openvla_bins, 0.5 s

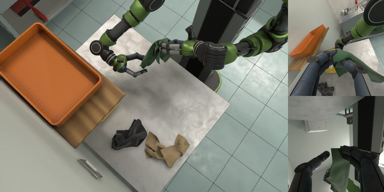R 2 -147 1228, 99 8 8, 6 -96 28, 31, tips 0 -25 145, 12 23 147, -12 23 147. L 77 -204 1014, -88 -15 44, 46 -50 74, 0, tips 0 6 145, 12 -6 147, -12 -6 147. Base. Camera 2141, 0 -28 -96

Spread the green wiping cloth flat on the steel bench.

128 124 131 128 128 128 30 128 133 128 128 122 128 128 122 128 128 128 128 128 128 128 0 128 128 128 128 128 128 128 128 128 128 128 128
